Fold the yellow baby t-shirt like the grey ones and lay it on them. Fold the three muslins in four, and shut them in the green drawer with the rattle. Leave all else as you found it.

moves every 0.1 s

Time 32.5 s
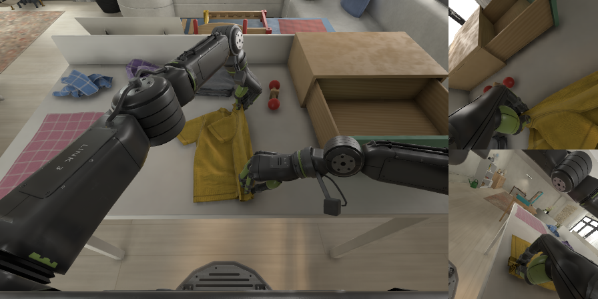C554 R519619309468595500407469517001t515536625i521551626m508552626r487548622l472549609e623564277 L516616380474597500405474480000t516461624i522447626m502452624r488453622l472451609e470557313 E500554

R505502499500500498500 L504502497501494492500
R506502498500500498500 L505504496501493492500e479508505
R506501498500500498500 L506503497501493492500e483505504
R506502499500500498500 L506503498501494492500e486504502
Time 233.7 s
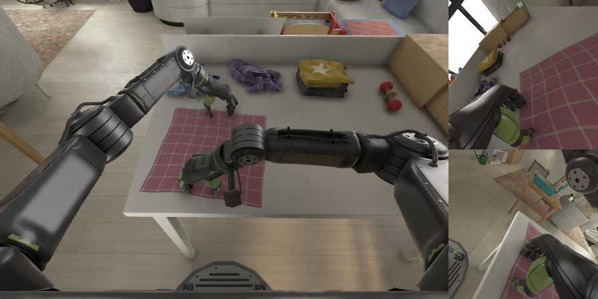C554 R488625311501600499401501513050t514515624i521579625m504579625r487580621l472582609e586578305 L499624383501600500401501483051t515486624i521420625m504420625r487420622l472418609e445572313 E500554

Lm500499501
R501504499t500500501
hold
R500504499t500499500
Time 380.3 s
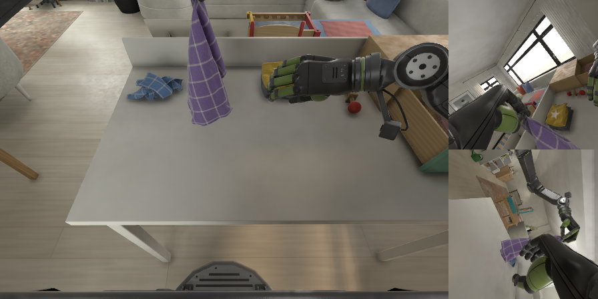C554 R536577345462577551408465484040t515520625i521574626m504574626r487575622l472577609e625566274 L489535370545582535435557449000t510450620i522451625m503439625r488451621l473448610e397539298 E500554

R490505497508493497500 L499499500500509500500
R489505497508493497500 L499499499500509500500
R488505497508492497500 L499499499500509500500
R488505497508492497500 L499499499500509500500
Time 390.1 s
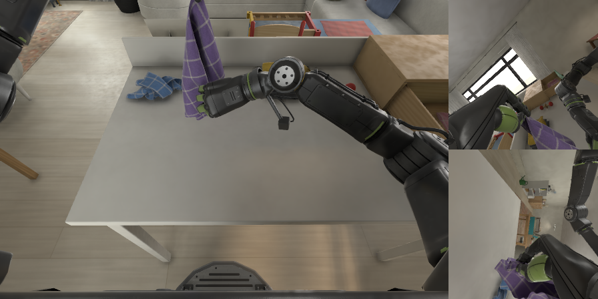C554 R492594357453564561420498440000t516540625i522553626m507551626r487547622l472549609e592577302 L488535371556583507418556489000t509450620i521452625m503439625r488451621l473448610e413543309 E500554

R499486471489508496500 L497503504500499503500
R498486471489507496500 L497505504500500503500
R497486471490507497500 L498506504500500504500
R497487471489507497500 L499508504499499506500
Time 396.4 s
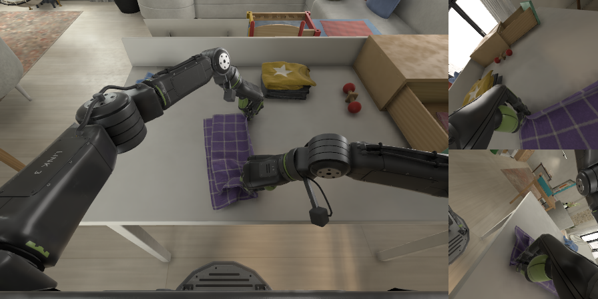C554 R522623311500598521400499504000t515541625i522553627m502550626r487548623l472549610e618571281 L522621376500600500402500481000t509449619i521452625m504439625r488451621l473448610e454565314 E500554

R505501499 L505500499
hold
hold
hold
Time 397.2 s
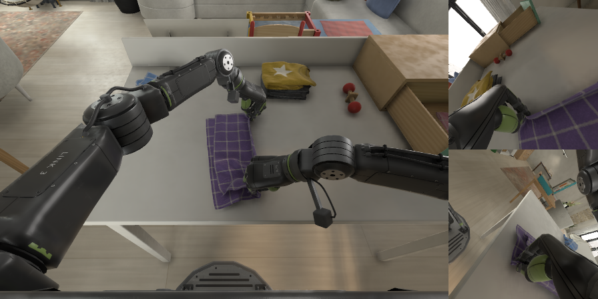C554 R525624311501598521400500505000t515542624i522555627m503553626r486554623l470554611e619571280 L524622376500600500402500481000t509449619i520451625m504437625r487446622l472444610e456565314 E500554

R498499499498497500500t499465501i499534500m501532501r499534501l501532501e498495505 L498499499t506534505i500476501m500484500r500471501l500473500
R498499498497497500500t500458500i499535498m501535499r501527498l501529498 L497499499t507539506i501472501m500483500r500479499
R498499496497497500500t500469499m501523498r502513498 L497498498t505531502i500475499m500489500r500488498l502488499
R497499495498497500500t500489498i500507498r502509498l502510497 L497498498t501511500i500489499m500497500l501495499
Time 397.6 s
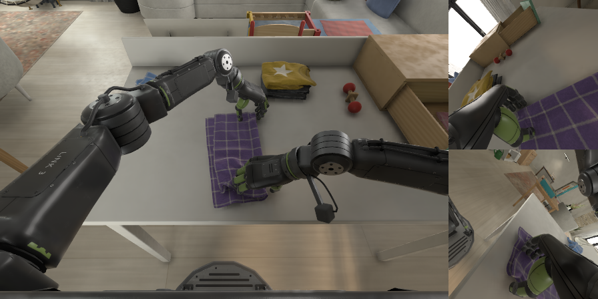C554 R524623310500599517400500500071t515504624i521590625m504588625r487585623l470587610e619569282 L524622376500600500402500481052t516487624i521421625m504420625r487421622l472419610e455565314 E500554

R497499495498497500500t500499500m500502500 L497499498t500501500i500496500
R497499496497496500500r500504499 L497499498
R498499496497496500500 L497499498500500499500
R498499495497497499500 L497499499i500501500
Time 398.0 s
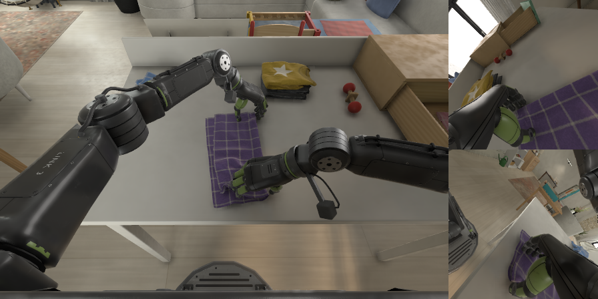C554 R523623309499599513400500495071t515504625i521589625m504589625r488590621l473590609e618569283 L523622376500600500402500481051t516486624i521420625m504421625r487420621l473418609e454566314 E500554

R497499495497497499500
R497499496497496500500 L498498498
R497499496498496500500 L498498498
R497499495498497500500 L497499499
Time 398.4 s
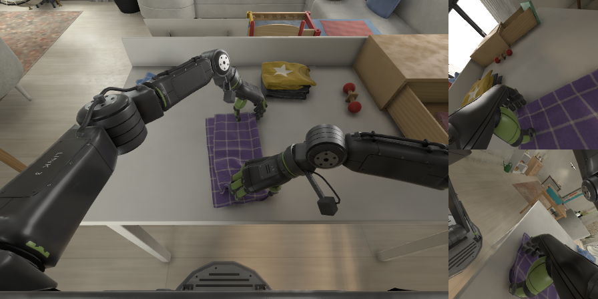C554 R522623307499600509400500490070t515504625i521589625m504589625r488590621l473590609e617569284 L523622376501600500402500481051t516486624i521421625m504421625r487420621l473418609e453566314 E500554

R498498495497498499500 L497498498501499500500
R499494497497505499500 L497494494500493500500
R500489500497512500500 L498488490500487500500e475491503
R506481503498516500500 L499480488500484500500
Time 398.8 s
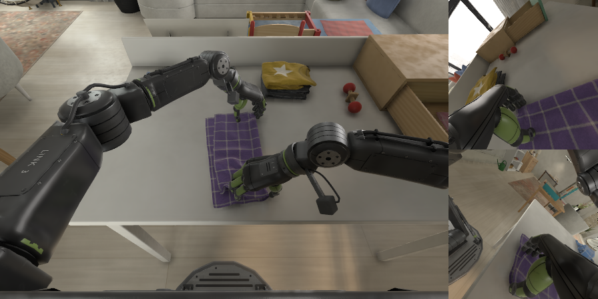C554 R523620306500600504400500500070t515504625i521589625m504589625r488590621l473590609e617568284 L522619373500600500405500468051t516486624i521421625m504421625r487420621l473418609e446564315 E500554

R513473507498516500500 L499472488500484500500
R516468508497516500500 L500468488500484499500
R515468508497515500500 L500468489500485499500
R509479505498509500500 L499479493500491500500
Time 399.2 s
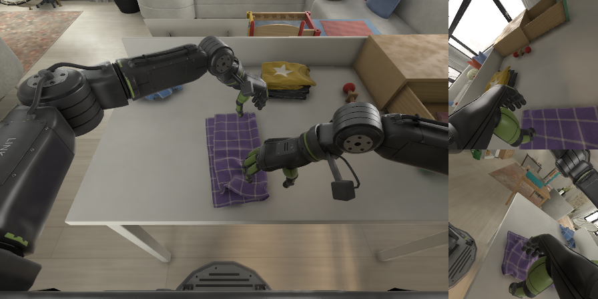C554 R529608310500600501403500523070t515504625i521589625m504589625r488590621l473590609e622562280 L522606369500600501415501448051t516486624i521421625m504421625r487420621l473418609e437555316 E500554

R503493501500503500500 L498492497
R499499500 L499499499499499500500
R498500499500500500500
hold
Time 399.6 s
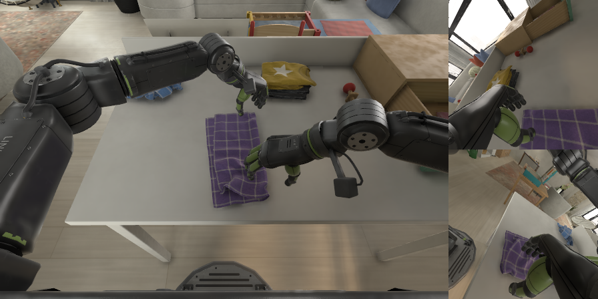C554 R530607310500600500403500524070t515504625i521589625m504589625r488590621l473590609e623561279 L522606369500600500415500447051t516486624i521421625m504421625r487420621l473418609e437553316 E500554

R500499499t500505500i500493500m500494500r500494500l500496500 L498498498r500503500l500503500
R502498502500503500500t500511500i500487500m500488500r500488500l500489500 L493498494500498499500t500493500i500503500m500502500
R503498506499508500500t500511500i500493500r500489500 L486498491500495499500t499497500e484495498
R504498511498512501500t500503500i500495500m500495500r500495500 L478498487499491499500t500490499i500505500m500503500e476492496
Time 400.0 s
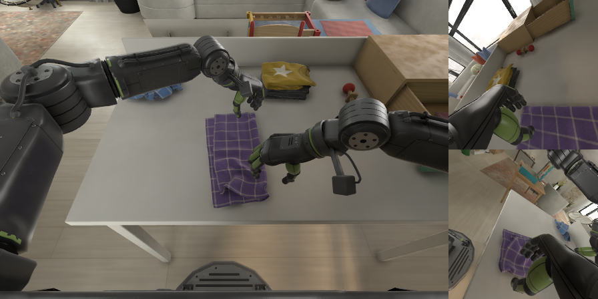C554 R531608312500600499405500531050t515514625i521579625m504578625r488579621l473579609e623561278 L518606367501600500418501442044t515482624i521423625m504423625r487423621l473421609e433553315 E500554

R505499515498515501500t500503500i500497500m500498500r500498500 L474497483498488499500t500501500i500501500m500501500e471491494
R505499518498516501500i500498500e499500501 L474498481498488498500i500499500
R503498518499516501500t501513498i500494499m500496499 L477498481498488499500
R501497520499517501500t500504499i500498500m500498500 L480497482498488499500
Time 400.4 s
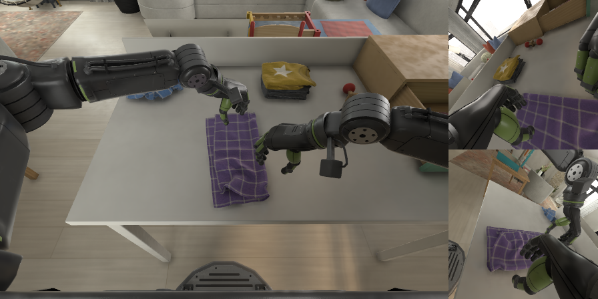C554 R533607320497600497415499553039t516521624i521574625m504576625r488578621l473579609e624560278 L508605359503600498430501428044t515483624i521423625m504423625r487423621l473421609e421549312 E500554

R500500520498517501500t500498500i500501500m500501500 L483501482498487499500
R499501521498516501500i500503501 L486501482499487498500
R497503522499516501500m500501500 L489503481499487498500
R493506523499517501500t500499500 L491507481498487498500
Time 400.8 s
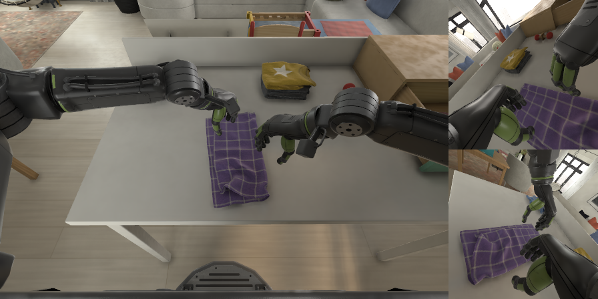C554 R532608330495600495431500572046t515517624i521577626m504577625r488578621l473579609e621562282 L503607352506600497446501416045t515483624i521423625m504423625r487423621l473421609e413550309 E500554

R491510523499517502500 L491512482498487498500
R488513525499516502500 L492516482499487498500
R486515525499516502500 L494517482499488498500
R487514521500513502500 L497514485500490498500
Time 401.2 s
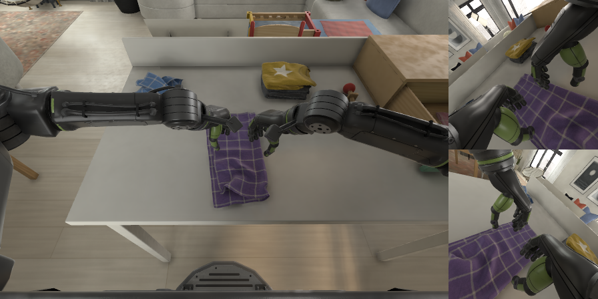C554 R528614340491599494448500586046t515517624i521577626m504577625r488578621l473579609e614568289 L500613345510600497461501408045t515483624i521423625m504423625r487423621l473421609e410555307 E500554

R491510515500509501500 L498511489500493498500
R495505507500505500500 L499506494500496499500
L500501497
hold
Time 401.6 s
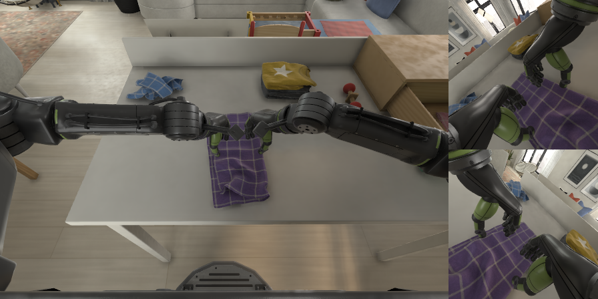C554 R525617344490599495456500590046t515517624i521577626m504577625r488578621l473579609e610571291 L500616343512599498468502405045t515483624i521423625m504423625r487423621l473421609e410559307 E500554

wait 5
R499498499
hold
hold
hold
R499508500 L500508500
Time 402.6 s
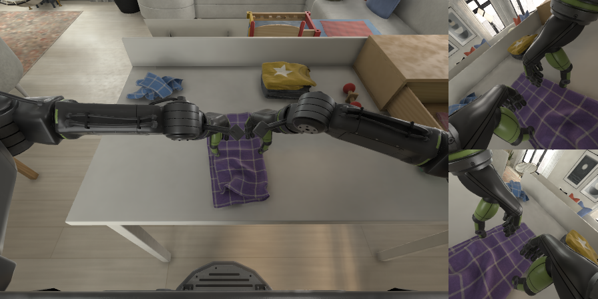C554 R525617344490599495456500590046t515517624i521577626m504577625r488578621l473579609e610571292 L500616343511599498467502405045t515483624i521423625m504423625r487423621l473421609e410558307 E500554

R499525500 L500524500
R499529499 L501529500
R499517499 L501517500
R499506499 L500505499500500500500
